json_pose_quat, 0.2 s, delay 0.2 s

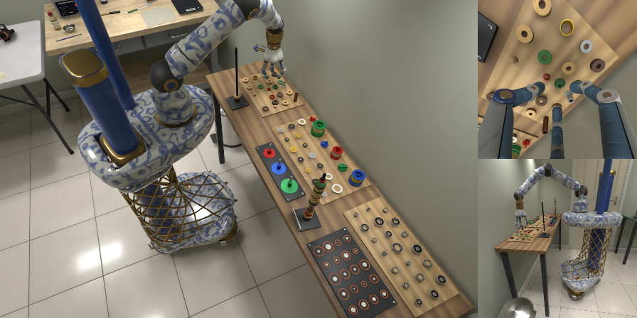R 604 30 873, 5 -1 -100, 99 -16 5, 46, tips 0 -31 147, 27 16 147, -27 15 146. Base. Camera -251 -774 1760, 37 46 -81, 77 -63 -1
{"arm": {"position": [0.604, 0.030, 0.873], "rotation": [0.019, 0.762, 0.647, 0.018], "gripper": 0.046, "thumb": [0.000, -0.031, 0.147], "index": [0.027, 0.016, 0.147], "middle": [-0.027, 0.015, 0.146]}, "base": [0.000, 0.000, 0.000]}

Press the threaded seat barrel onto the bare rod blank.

{"arm": {"position": [0.645, 0.000, 0.862], "rotation": [-0.005, 0.711, 0.703, 0.002], "gripper": 0.047, "index": [0.028, 0.016, 0.147]}}
